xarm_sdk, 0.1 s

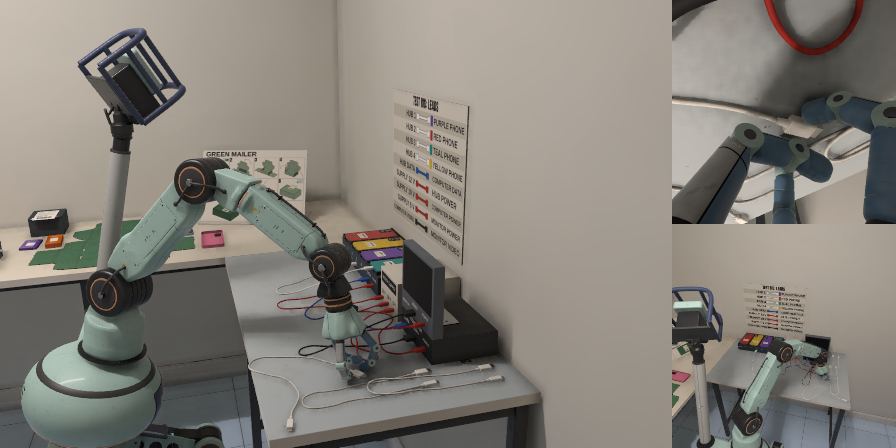R 471 -359 -1, 12 -21 -97, 49 -84 24, 36, tips 0 29 103, 21 12 133, -21 12 133. Base. Camera 170 -1496 710, 22 93 -30, 97 -24 -2
arm.set_servo_cartesian([471.2, -359.1, -0.8, 166.1, -0.1, 30.6])
arm.set_gripper_position(213)
arm.move_thumb(0.0, 28.6, 102.9)
arm.move_index(21.0, 12.4, 132.6)
arm.move_middle(-20.9, 12.5, 132.5)
base.move(0.0, 0.0, 0.0)

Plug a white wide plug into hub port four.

arm.set_gripper_position(170)
arm.move_index(14.0, 8.4, 134.6)
arm.move_middle(-13.9, 8.5, 134.5)
base.move(0.2, 0.0, 0.0)
